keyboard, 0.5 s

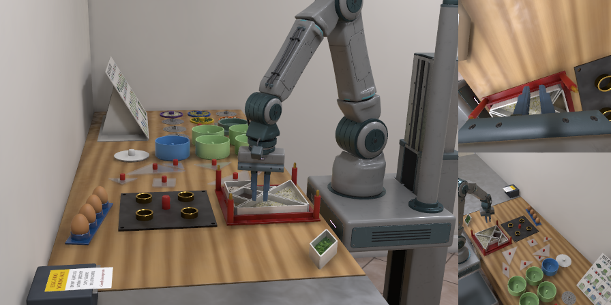R 87 522 1329, 0 100 5, -99 -1 10, 16. Base. Camera 609, 1 30 96, 100 -2 0

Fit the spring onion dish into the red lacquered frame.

> d85 f2 s94 i4 e19 l1
